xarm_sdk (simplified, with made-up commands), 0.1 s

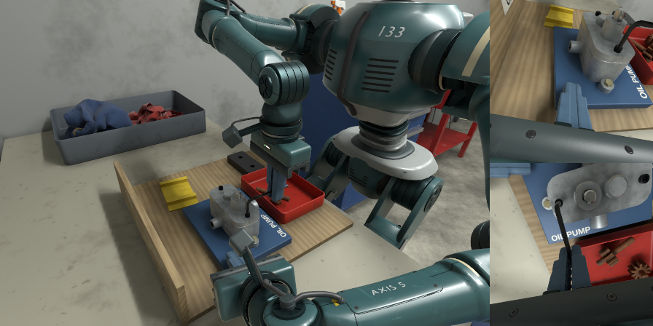R 392 73 114, -2 -2 -100, -2 -100 2, 4. L 510 114 42, -18 -88 -44, -98 21 -2, 0. Base. Camera 675 396 432, -47 -72 -51, -84 55 1
right.set_servo_cartesian([392.0, 73.5, 114.0, 178.7, 1.1, -1.4])
right.set_gripper_position(29)
left.set_servo_cartesian([510.4, 113.5, 42.1, -177.8, -64.1, -103.8])
left.set_gripper_position(0)
base.move(0.0, 0.0, 0.0)

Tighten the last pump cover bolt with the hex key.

right.set_servo_cartesian([393.6, 78.4, 112.0, 178.7, 1.6, -5.9])
right.set_gripper_position(3)
left.set_servo_cartesian([507.7, 115.0, 22.5, -180.3, -61.9, -101.6])
left.set_gripper_position(2)
base.move(0.1, 0.2, 0.0)
